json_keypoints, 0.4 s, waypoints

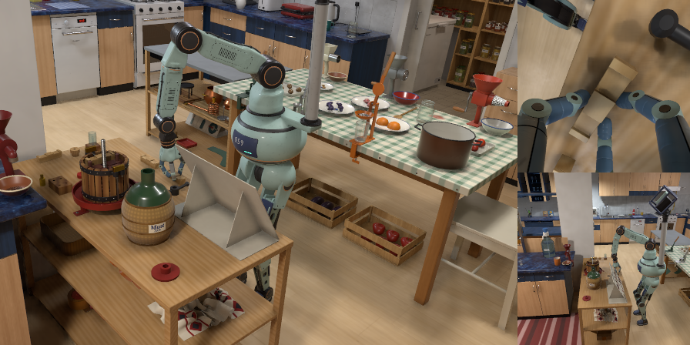R 339 -168 24, -19 1 -98, 98 -8 -19, 32, tips 0 -26 147, 19 13 146, -19 13 146. Base. Camera 1536 1377 1021, -67 -60 -44, -69 72 8
{"arm": {"points": [362.5, -169.1, 142.1, 314.1, -165.7, 29.3, 364.8, -169.8, 19.3], "thumb": [0.0, -26.0, 147.3], "index": [18.9, 12.6, 146.4], "middle": [-19.3, 12.7, 146.0]}, "base": [0.0, 0.0, 0.000]}

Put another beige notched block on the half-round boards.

{"arm": {"points": [361.5, -169.2, 142.3, 323.0, -166.6, 27.5, 353.8, -169.1, 21.5], "thumb": [0.0, -13.6, 142.8], "index": [9.3, 5.6, 141.3], "middle": [-11.6, 6.0, 142.1]}}
